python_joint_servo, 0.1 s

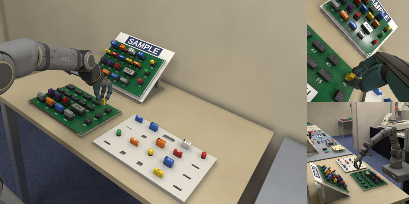R joints -14 13 -2 99 -15 33 23, 550 97 61, 0 0 -100, 100 -2 0, 3, tips 12 30 105, 22 44 106, 5 47 105. Torso joints 427. Base. Camera -52 -471 581, 74 43 -52, 57 -81 14
arm.servo_j([-0.245, 0.225, -0.029, 1.725, -0.253, 0.572, 0.404])
arm.gripper.move(0.003)
arm.move_thumb(0.012, 0.030, 0.105)
arm.move_index(0.022, 0.044, 0.106)
arm.move_middle(0.005, 0.047, 0.105)
torso.move(0.427)
base.move(0.000, 0.000, 0.000)

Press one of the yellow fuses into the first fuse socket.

arm.servo_j([-0.437, 0.293, -0.034, 1.629, -0.418, 0.654, 0.700])
arm.gripper.move(0.000)
arm.move_thumb(0.015, 0.050, 0.097)
arm.move_index(0.017, 0.033, 0.101)
arm.move_middle(0.005, 0.038, 0.101)
